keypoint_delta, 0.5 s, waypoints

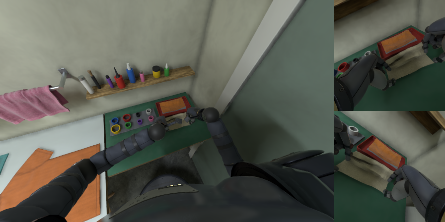R 142 609 376, -7 100 -2, -26 0 96, 15, tips 15 25 124, 15 68 125, 6 43 74, -10 40 66, -22 39 59. L 1 609 327, 30 95 8, 29 -1 -96, 15, tips 15 -26 124, 15 -68 126, 6 -44 74, -10 -40 66, -22 -39 60. Base. Camera 653, 0 81 59, 100 0 0

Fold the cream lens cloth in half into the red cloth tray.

R497526497500500499497499507t500498500i500502500m500500500r500500500l500500500 L496525502499501500496499508t500502500i500498500m500500500r500500500l500500499 B500500500
